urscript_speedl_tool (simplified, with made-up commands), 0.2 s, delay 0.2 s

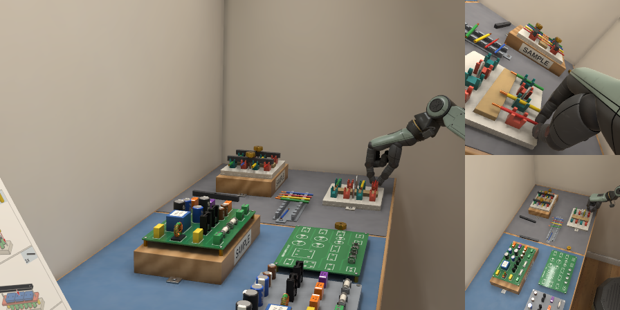R 421 428 1719, -17 98 3, -89 -17 42, 0, tips 19 47 148, 22 66 149, 8 53 76, -14 51 68. Base. Camera 1320, 0 21 98, 100 -2 0

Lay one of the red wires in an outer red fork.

speedl(in_tool([-0.001, 0.000, 0.005, 0.00, 0.00, 0.00]), a=5)
rq_move(254)
set_thumb([-0.002, -0.029, 0.009])
set_index([-0.002, 0.027, 0.010])
set_middle([0.000, 0.000, 0.000])
set_ring([0.000, 0.006, -0.001])
set_base([0.000, 0.000, 0.00])
